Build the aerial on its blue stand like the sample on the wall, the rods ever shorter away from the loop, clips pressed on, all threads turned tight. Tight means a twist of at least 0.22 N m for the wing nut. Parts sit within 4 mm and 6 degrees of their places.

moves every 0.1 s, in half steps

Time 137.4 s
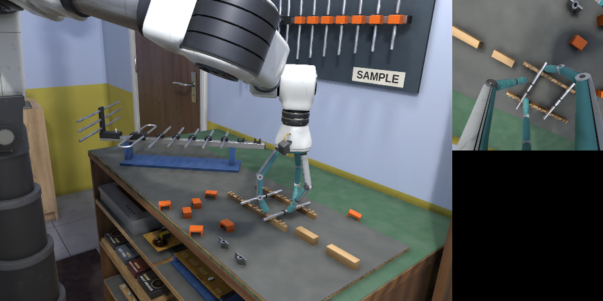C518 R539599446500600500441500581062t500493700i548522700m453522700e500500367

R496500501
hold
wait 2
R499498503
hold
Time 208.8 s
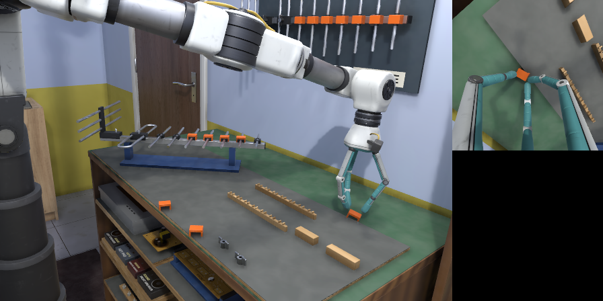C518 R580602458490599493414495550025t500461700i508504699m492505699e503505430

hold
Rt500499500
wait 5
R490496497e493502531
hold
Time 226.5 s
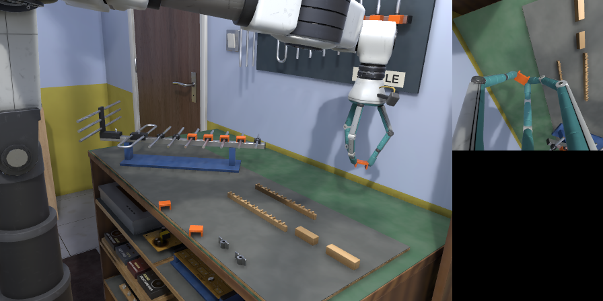C518 R584574468498600501401498516018t500467701i504504699m494504699e530493393

R500468515495484493500
R498484507499492496500
hold
hold
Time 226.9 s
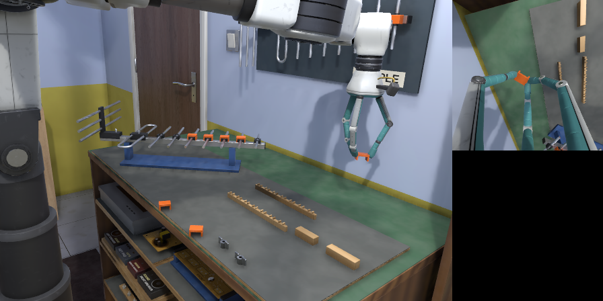C518 R584571469500600500401500511018t500467701i504504699m494504699e529491394

hold
hold
hold
B500505500
B499515500
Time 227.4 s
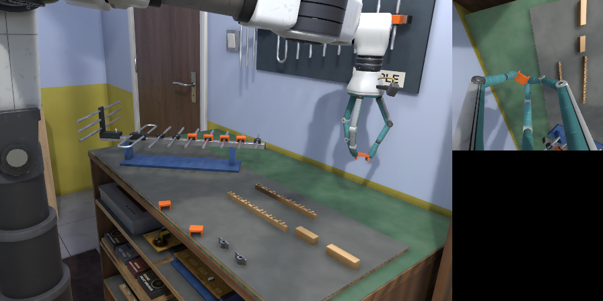C518 R584572469500600500401500511018t500467701i504504699m494504699e529491395

B498526500
B498536500
B498545500
B497552500
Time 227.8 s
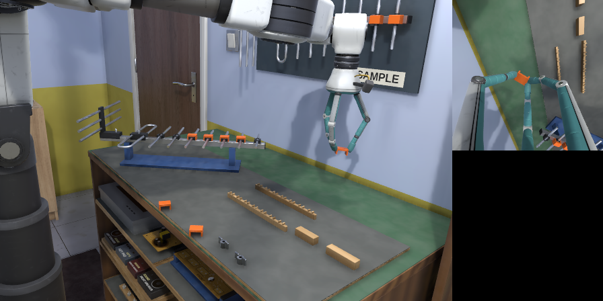C518 R572571483500600500401500511018t500467701i504504699m494504699e519491407

R494500502 B496557500
B496562500
B496565500
B496566500
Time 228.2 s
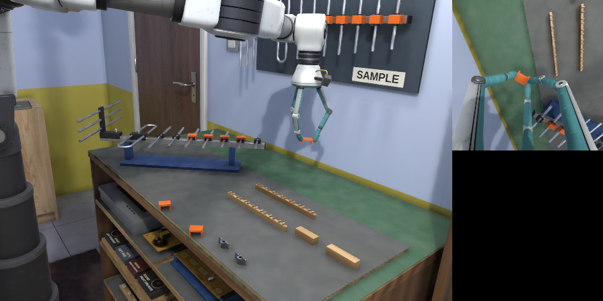C518 R556571501500600500401500511018t500467701i504504699m494504699e502491427

B496566500
B496564501
B496561501
B496556500
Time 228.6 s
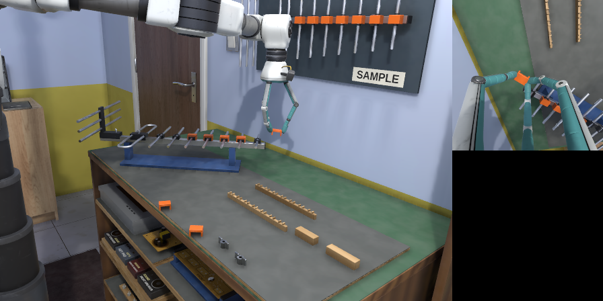C518 R535571525500600500401500511018t500467701i504504699m494504699e483491448

B497549500
B498541500
B498532500
B498522500
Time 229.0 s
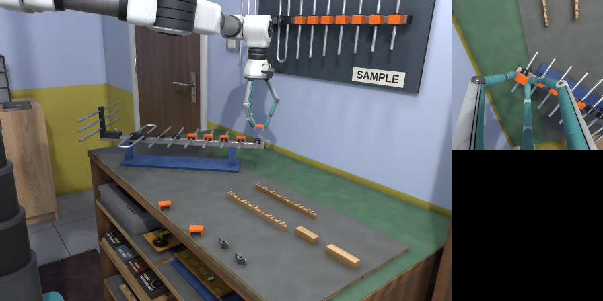C518 R524571538500600499401500511018t500467701i504504699m494504699e471491461

B499511500
hold
hold
hold
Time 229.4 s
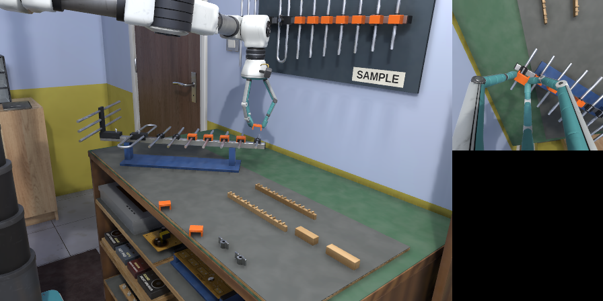C518 R524572538500600500401500511018t500467701i504504699m494504699e469491463

hold
hold
hold
hold
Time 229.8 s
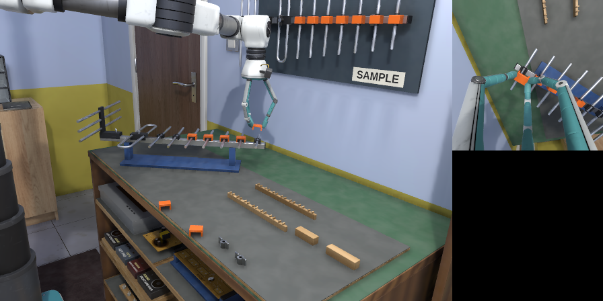C518 R523572538500600500401500511018t500467701i504504699m494504699e469491464

hold
hold
hold
R497512499502498499500
R501522497501496497500
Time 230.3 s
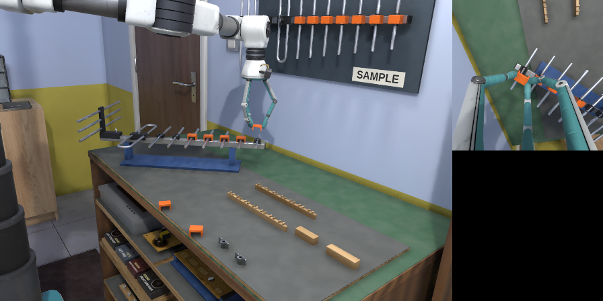C518 R523573538500600500401500510018t500467701i504504699m494504699e469491464

R500528496503494497500
R500526496503494497500
R499516496501494497500
hold
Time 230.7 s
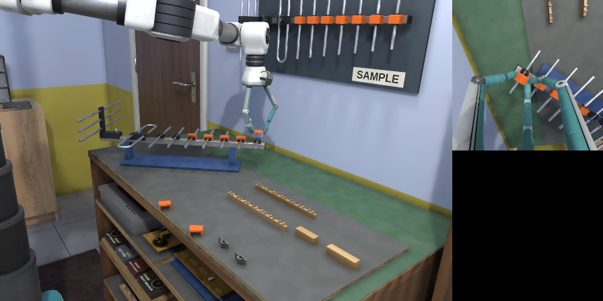C518 R524576538502600501400502507018t500467701i504504699m494504699e469493462

hold
hold
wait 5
R494500502
hold
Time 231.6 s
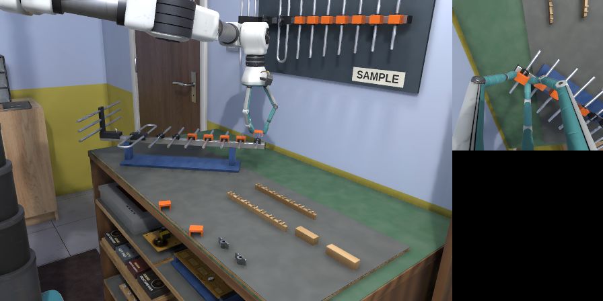C518 R524577538502600501400502506018t500467701i504504699m494504699e469493462

hold
hold
hold
R495512498504502499500
R493522494505502496500
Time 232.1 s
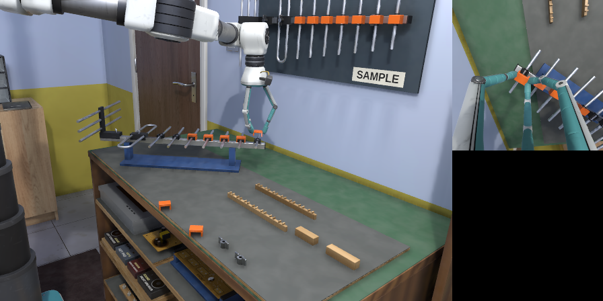C518 R524577538502600502400502507018t500467701i504504699m494504699e469494462

R493528494
R494528496
R496528500
R496530501
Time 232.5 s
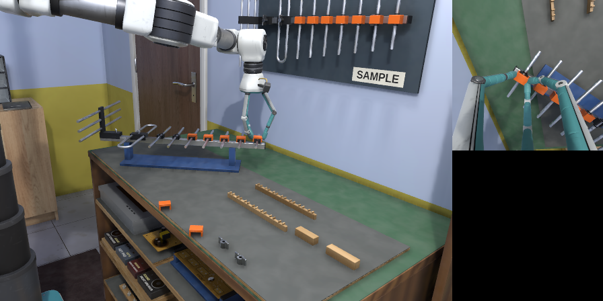C518 R524581537504600503400504507018t500466701i504503699m494503699e469496459

R496524501
R496528501
R496528501501500502500
R498524501
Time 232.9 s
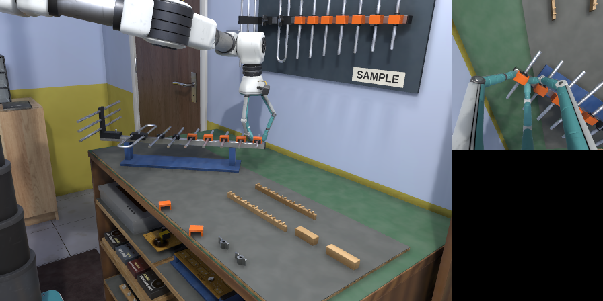C518 R524583537505600504400505508017t500466701i504503698m495502698e468497460

R498514501t500511497
R498506501t500517495
R498500501t500522495
R500494500t500524495i488486493m512485493
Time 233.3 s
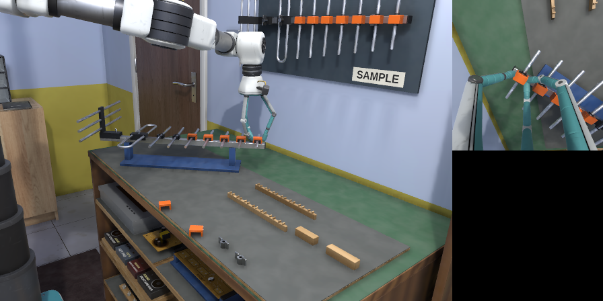C518 R523583537504600504400504508018t500463700i505501698m495501697e468497460

R500494500t500524495i490489495m511485493
Ri492492496m511486494
hold
hold
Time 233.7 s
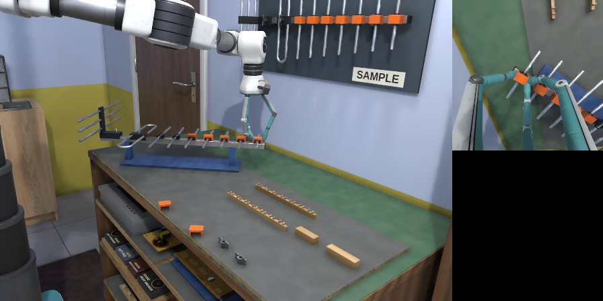C518 R524583537503600504400503508018t500465700i505502698m495502698e469497459

hold
Rt500492500i505503500m495503500
Rt500486500i509505500m492505500
Rt500482499i511506499m489506499
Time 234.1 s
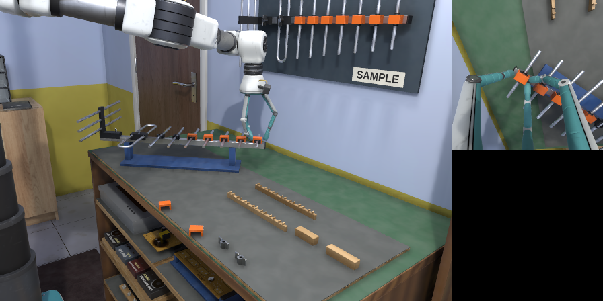C518 R524582538503600504400503508027t500459700i509505698m492504698e469497459

Rt500490500i506503500m491504500
Rt500503500i499499501m500500501
Rt500508500i495497501m505498501
Rt500507500
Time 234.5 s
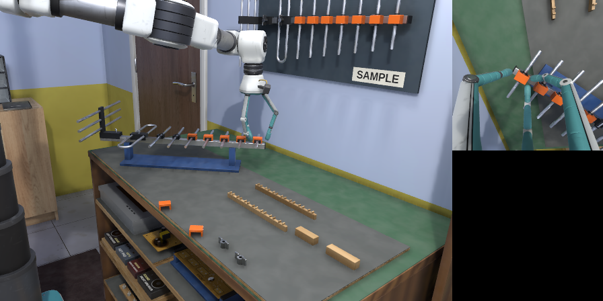C518 R524582538504600504400503508035t500455700i512506699m488507699e469497459

hold
Rt500502500i499500501m501499501
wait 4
R496478500
R491458493
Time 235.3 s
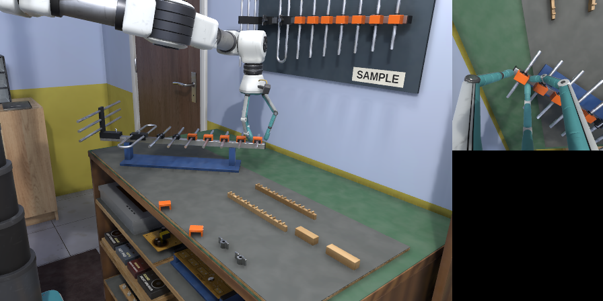C518 R524582537503600504400503508031t500458700i510506700m490505700e469497459

R470456469500496500500e512476448
R446474440498492501500e512480411
R429494418498490501500
R422508410498490501500
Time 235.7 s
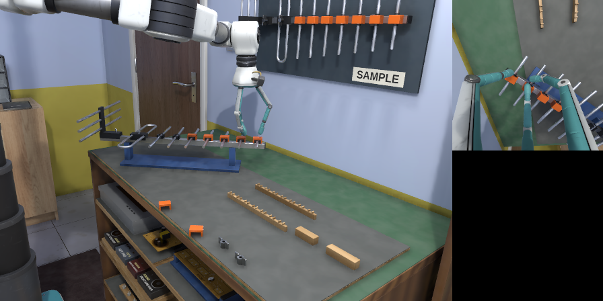C518 R516576529504600503400504504031t500458700i510506700m490505700e471493445

R419516409499490503500
R419518409497488503500
R417522410497488503500
R420526411497488503500e481494402
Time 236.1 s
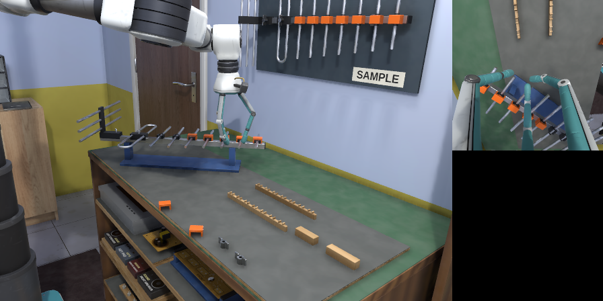C518 R503579512503600503400503497031t500458700i510506700m490505700e469494425

R421532413499490503500
R423534412499490503500
R421536413497490503500
R421536413497490503500
